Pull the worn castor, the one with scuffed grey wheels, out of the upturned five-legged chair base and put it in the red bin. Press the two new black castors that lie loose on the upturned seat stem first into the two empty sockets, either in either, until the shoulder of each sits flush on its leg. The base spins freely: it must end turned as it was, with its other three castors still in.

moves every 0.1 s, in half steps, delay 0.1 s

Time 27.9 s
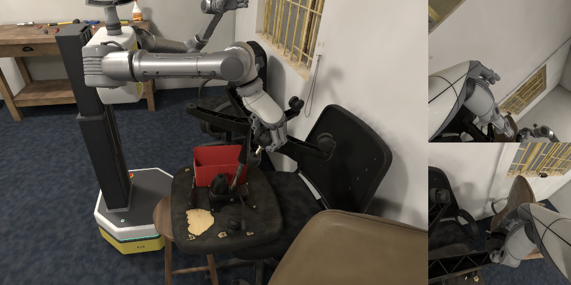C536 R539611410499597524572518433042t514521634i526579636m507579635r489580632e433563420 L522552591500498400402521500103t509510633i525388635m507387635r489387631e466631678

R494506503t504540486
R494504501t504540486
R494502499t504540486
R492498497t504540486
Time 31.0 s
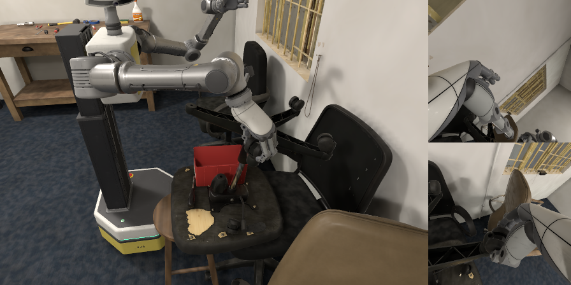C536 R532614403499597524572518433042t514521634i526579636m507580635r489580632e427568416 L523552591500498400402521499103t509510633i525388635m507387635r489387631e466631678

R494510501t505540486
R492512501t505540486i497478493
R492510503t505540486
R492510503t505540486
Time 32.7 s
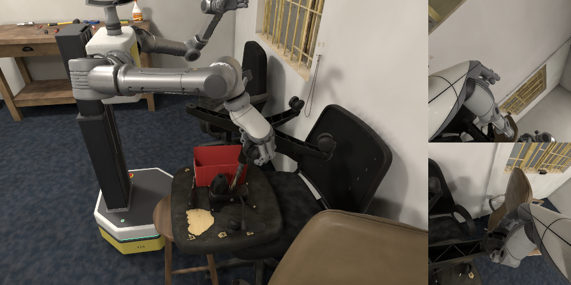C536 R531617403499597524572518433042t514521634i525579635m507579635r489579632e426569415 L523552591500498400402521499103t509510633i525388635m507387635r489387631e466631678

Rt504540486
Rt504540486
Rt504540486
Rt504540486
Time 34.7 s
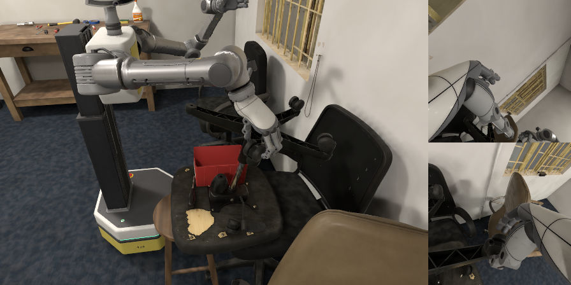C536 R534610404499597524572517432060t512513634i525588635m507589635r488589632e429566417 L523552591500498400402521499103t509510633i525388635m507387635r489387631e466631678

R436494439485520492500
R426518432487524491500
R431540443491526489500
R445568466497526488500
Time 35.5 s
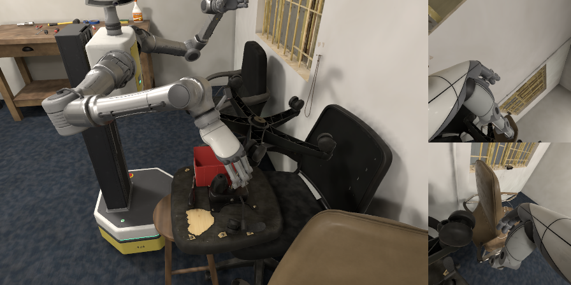C536 R516626389519597515547504412060t512513634i525588635m507589635r489589632e407590408 L523552591500498400402521499103t509510633i525388635m507387635r489387631e466631678

R472618503520526486500e466566499 Le502500496
R474616503522526486500
R474616503522526486500
R474618503521526488500
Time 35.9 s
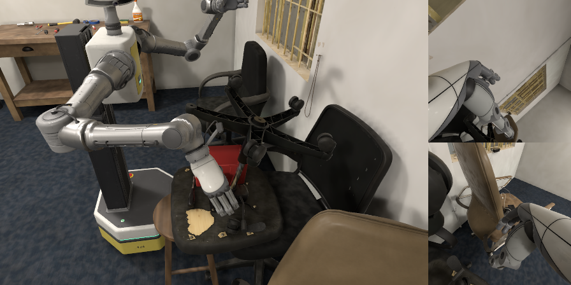C536 R511651389533592523530513406060t512513634i525588635m507589635r489589632e399603408 L522552591500498400402521500103t509510633i525388635m507387635r489387631e466631678

R474616503521526488500
R475614508523526490500e480582516
R479610512525526490500e488588521
R485604525529528495500
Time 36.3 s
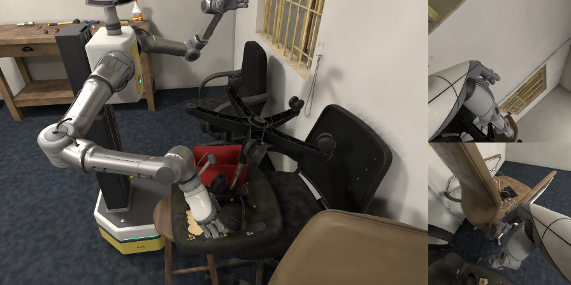C536 R507676390545584530514527405060t512513634i525588635m507589635r489589632e394619411 L522552591500498400402521499103t509510633i525388635m507387635r489387631e466631678

R494594538530532501500
R505582553533534507500
R513574566537536512500
R519568572539536516500e554560522
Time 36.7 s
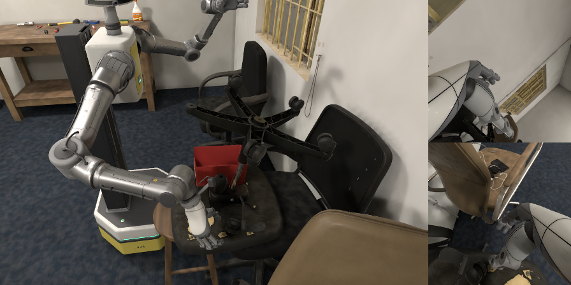C536 R506696398553577537493547412060t512513634i525588635m507589635r489589632e396633415 L522552591500498400402521499103t509510633i525388635m507387635r489387631e466631678

R521562572537536516500
R515538552525522511500
R504512522510508505500
hold
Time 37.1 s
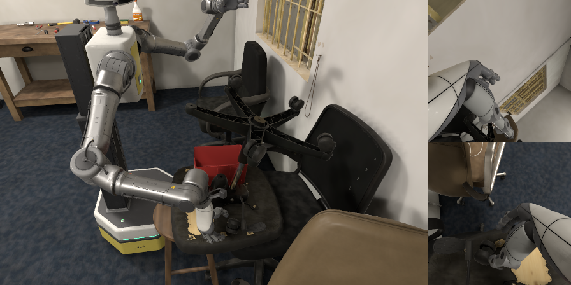C536 R511709411555572542469565431060t512513634i525588635m507589635r489589632e405644419 L523552591500498400402521499103t509510633i525388635m507387635r489387631e466631678

hold
hold
hold
R500496500
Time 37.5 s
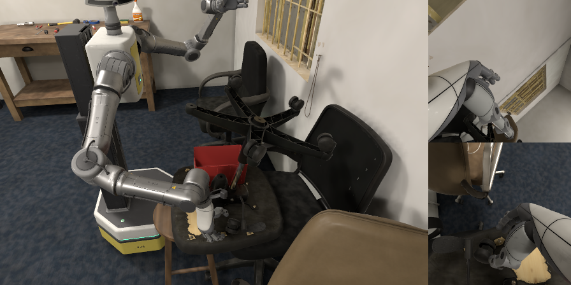C536 R510709412555572543468565431060t512513634i525588635m507589635r489589632e405644419 L522552591500498400402521499103t509510633i525388635m507387635r489387631e466631678

R500496498
hold
hold
hold
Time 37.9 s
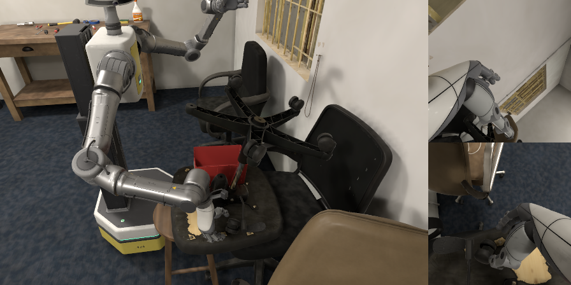C536 R511709411555572543468565431060t512513634i525588635m507589635r489589632e406644419 L523552591500498400402521499103t509510633i525388635m507387635r489387631e466631678

R513516513500506500500t500503500i500498500m499497500r500498500
R526534525502510498500t501509500i499496500m499498500
R529538529502508498500t500502500i500499500m500499500
R526532525t500506500i500496500m500498500
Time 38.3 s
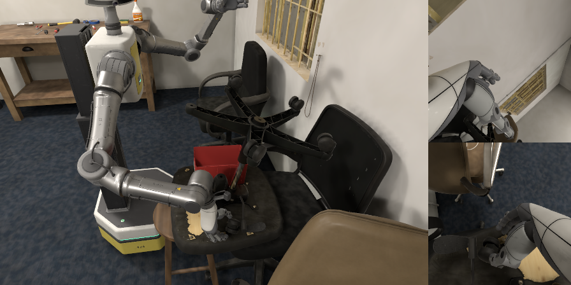C536 R514714414557571541465566433052t513518634i525586635m506587635r489587632e409647420 L523552591500498400402521499103t509510633i525388635m507387635r489387631e466631678

R522526518500502500500t500497500i500501500m500499500
R518522516
R511512511i500501500
hold
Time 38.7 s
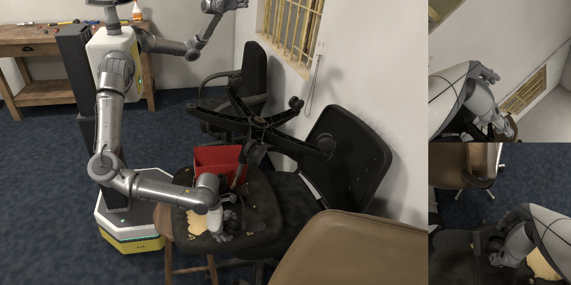C536 R519720418557571541465566434054t513516634i525586635m506586635r489586632e414651423 L523552591500498400402521499103t509510633i525388635m507387635r489387631e466631678

Rr500501500
Rt500502500i500498500m500498500r500498500
Rt501505500i500495500m500495500r500495500
Rt501509500i500492500m500491500r500491500
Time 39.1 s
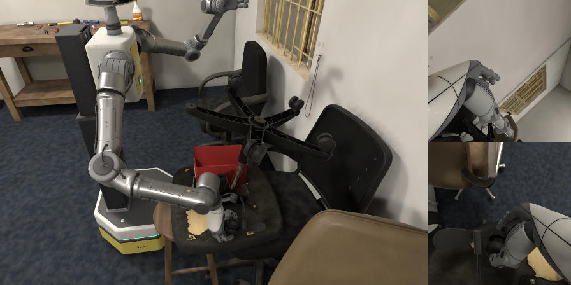C536 R519720418557571541464566434052t513516634i525585635m506585635r489585632e414651423 L522552591500498400402521499103t509510633i525388635m507387635r489387631e466631678

R498498500t502510500i500490500m500490500r500490500
Rt499500500i500499500m500499500r500499500
Rt501515497i499494498m500498498r500497499
Rt503531492i499487497m500494498r500495499
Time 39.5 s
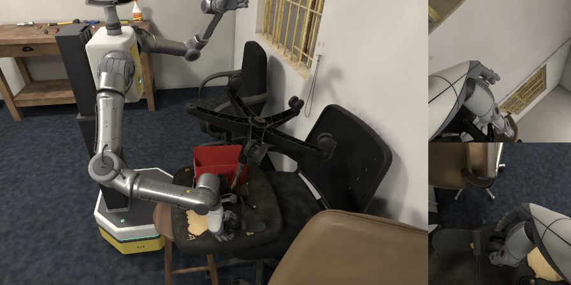C536 R519720418557571541464566434045t513518634i525580636m506580636r489580632e414651423 L523552591500498400402521500103t509510633i525388635m507387635r489387631e466631678

Rt504541487i498480495m500490497r500494498
Rt504539487m500489497
Rt504540486i498477494m500487496r500493498
Rt504539486r500494499
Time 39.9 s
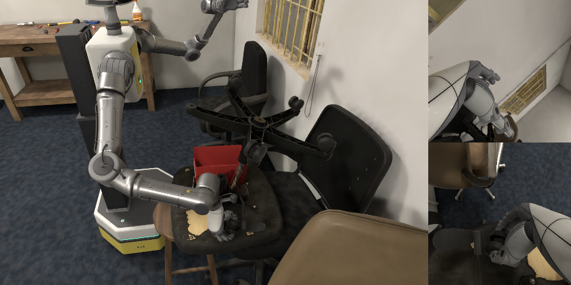C536 R519720418557571541465566434042t514522634i524580635m506580635r489580631e414651423 L523552591500498400402521499103t509510633i525388635m507387635r489387631e466631678

Rt504539486
Rt504539486
Rt504539486
R496494502t504539486
R484472502t504539486e486492495
R468448501498500500500t504539486e467478485
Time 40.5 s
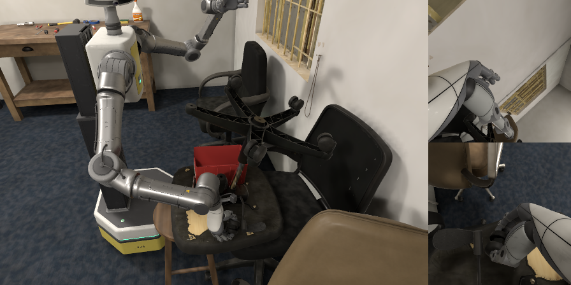C536 R519719418557571541464566434042t514522634i525580635m507580635r489580631e414651423 L523552591500498400402521499103t509510633i525388635m507387635r489387631e466631678

R457426504490494495500t503539486e452462475
R451416507483486492500t503539486e441450472
R447402511471474487500t503539486e429434469
R444392514463466484500t503539486e423422470
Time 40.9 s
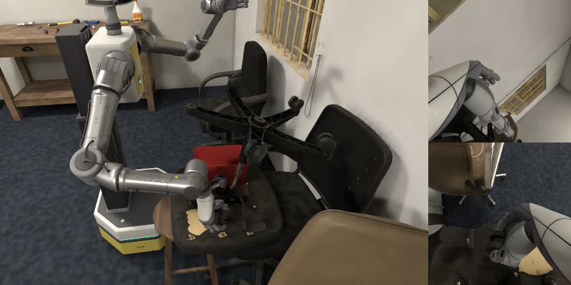C536 R510704419557573537471561426042t514522634i525580635m507580635r489580631e404644419 L522552591500498400402521500103t509510633i525388635m507387635r489387631e466631678

R450384521463464486500t503539486e434418475
R463380526467466491500t503539486
R479378532472470495500t503539486
R490378535478474500500t503539486
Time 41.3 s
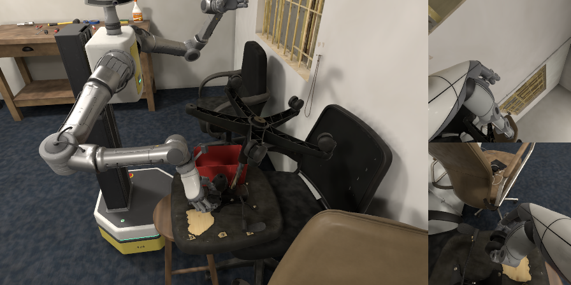C536 R501680423555577532496540409042t514522634i525580635m507580635r489580631e390627413 L522552591500498400402521500103t509510633i525388635m507387635r489387631e466631678

R496374538480474502500t503539486
R500374538481474504500t503539486
R500372538483474504500t503539486
R500372538483474504500t503539486
